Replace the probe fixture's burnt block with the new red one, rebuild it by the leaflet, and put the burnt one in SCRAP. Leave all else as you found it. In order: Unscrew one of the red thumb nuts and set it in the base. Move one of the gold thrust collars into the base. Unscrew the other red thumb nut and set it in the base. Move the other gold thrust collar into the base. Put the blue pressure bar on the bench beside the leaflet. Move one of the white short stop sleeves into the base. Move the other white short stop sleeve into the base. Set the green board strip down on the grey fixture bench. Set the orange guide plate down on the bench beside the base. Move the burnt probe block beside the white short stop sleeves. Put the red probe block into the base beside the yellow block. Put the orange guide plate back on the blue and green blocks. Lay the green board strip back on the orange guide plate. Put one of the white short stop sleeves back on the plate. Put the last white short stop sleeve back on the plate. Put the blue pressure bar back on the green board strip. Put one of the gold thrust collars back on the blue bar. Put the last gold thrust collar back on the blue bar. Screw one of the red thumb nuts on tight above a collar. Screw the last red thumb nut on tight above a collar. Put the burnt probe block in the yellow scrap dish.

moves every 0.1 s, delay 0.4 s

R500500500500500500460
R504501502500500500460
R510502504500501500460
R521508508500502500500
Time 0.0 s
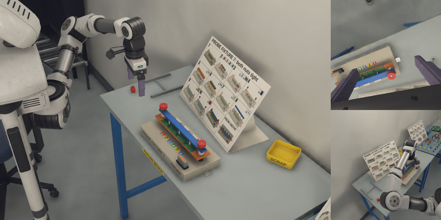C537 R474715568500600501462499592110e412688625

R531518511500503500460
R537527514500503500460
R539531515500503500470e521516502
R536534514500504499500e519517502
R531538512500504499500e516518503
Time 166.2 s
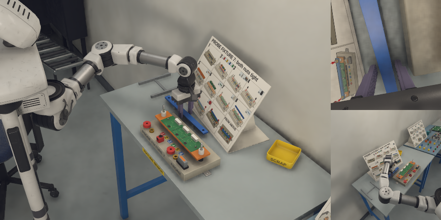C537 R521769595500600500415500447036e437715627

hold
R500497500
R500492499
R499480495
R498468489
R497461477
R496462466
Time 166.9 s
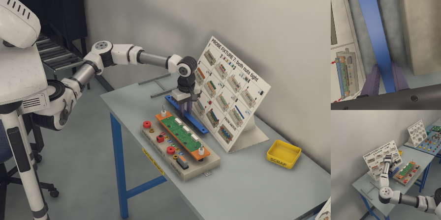C537 R521768595500600500415500447023e437715627

R495468457
R494473452
R493478450
R493480449
R494482450
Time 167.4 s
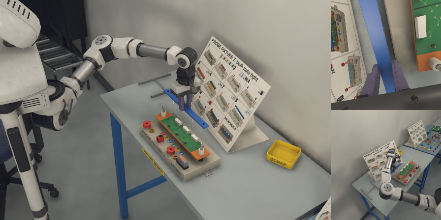C537 R520753585500600501415500447023e439707624

R494483452
R495489462
R497495474
R498500487
R499502495
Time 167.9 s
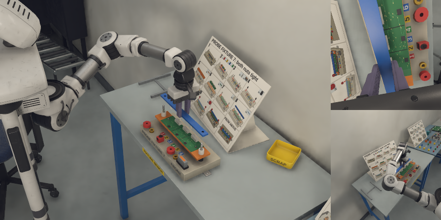C537 R517742560500600501415500447023e447699616

hold
hold
hold
R501504501
R501508500
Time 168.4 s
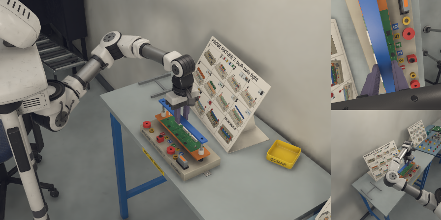C537 R516741551500600501415500447023e452697611

R501511500
R500511500
R500515500
R500519500
R500518500
R500515500
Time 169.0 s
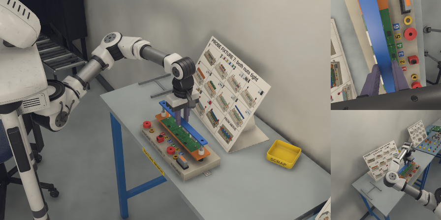C537 R516744551500600501415500447023e452698612

R500516500
hold
hold
hold
hold
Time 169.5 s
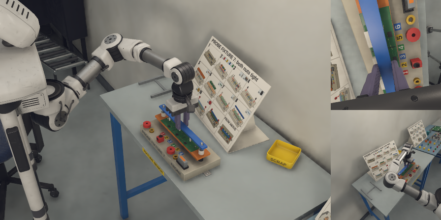C537 R516748551501600501415501447023e452700613

R500499500
R500499500500500500513
hold
hold
hold
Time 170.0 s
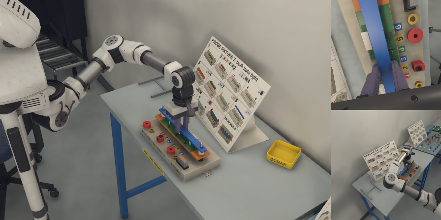C537 R516752551500600501415500447023e452702613

hold
hold
hold
hold
R500495500
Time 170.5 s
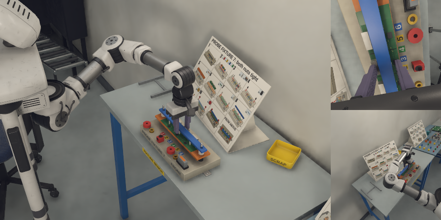C537 R516752551500600501415500447036e452702613

R499489499500500500496
R498483490
R495482479
R492490464
R489501454
R489515452
R490524458
R494527473
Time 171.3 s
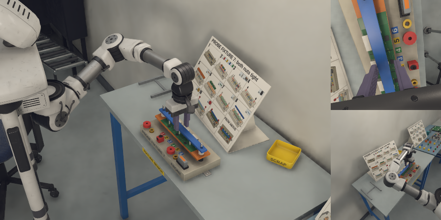C537 R515746547500600501415500447032e453699611

R497522486499501500500
R499513496
hold
hold
hold
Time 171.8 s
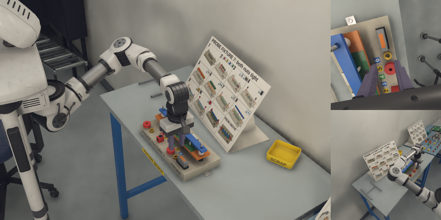C537 R511753527500600501415500447032e462699602

R500509500
R500516500
R500518500
R500513501
R500508501
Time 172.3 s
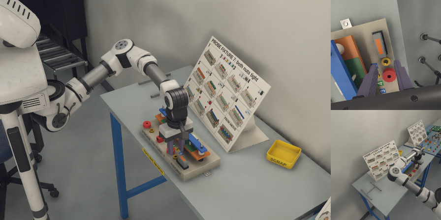C537 R511756526500600500415500447032e463700602

R500503500
hold
R500499500500500500468
hold
R500500500
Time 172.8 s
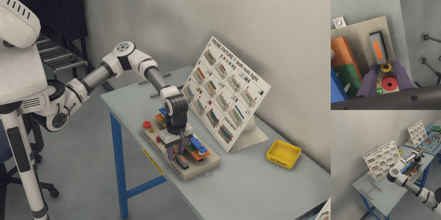C537 R510763526500600500415500447032e464703603

hold
hold
hold
hold
hold
R500497500
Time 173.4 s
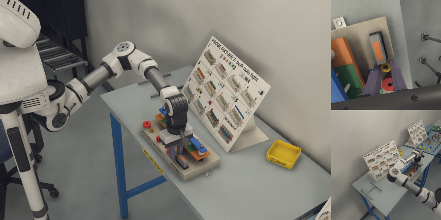C537 R510763526500600500415500447019e464703603

R501492500
R503479500
R507467499
R518459498
R530459497
R541465496
R543473496
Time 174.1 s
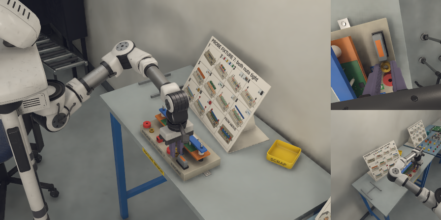C537 R511758526500600500415500447019e464702602

R537484496
R527492497
R514499499
R505501500
hold
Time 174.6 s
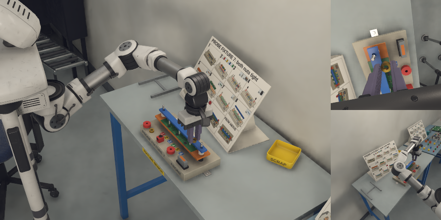C537 R528740525499600500415499447019e468696592

R500501500
hold
hold
hold
R500504500
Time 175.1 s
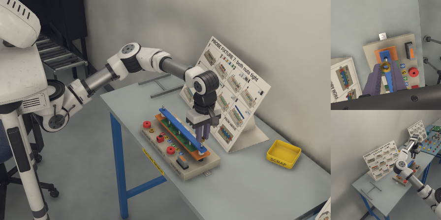C537 R533740524500600500415500447019e471696587

R500508501
R500510501
R500510501
R500512500
R500515500
R500514500
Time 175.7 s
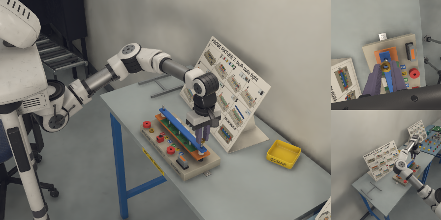C537 R533742524500600500415500447019e471697588

R500510500
hold
R500502500
hold
hold
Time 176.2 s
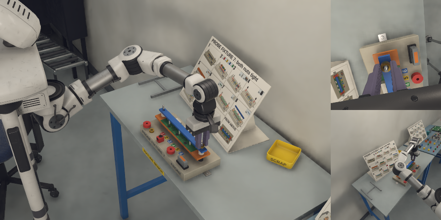C537 R533748524500600500415500447019e472699589

R500500500500500500513
hold
hold
hold
hold
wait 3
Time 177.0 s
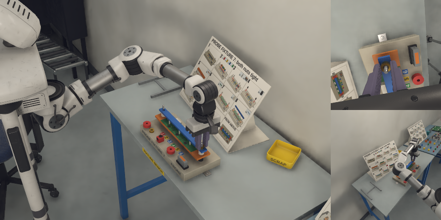C537 R533749524500600500415500447024e472700589

R500497500
R499494501
R492489506
R484488514
R473492524
R464500531
R460505535
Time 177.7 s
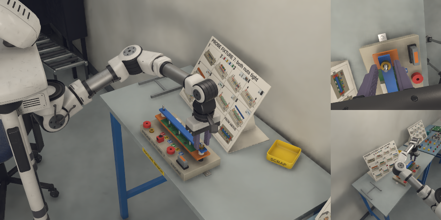C537 R533747524500600500415500447032e472699589

R459506535
R459507535
R458507535
R459507536
R459508536
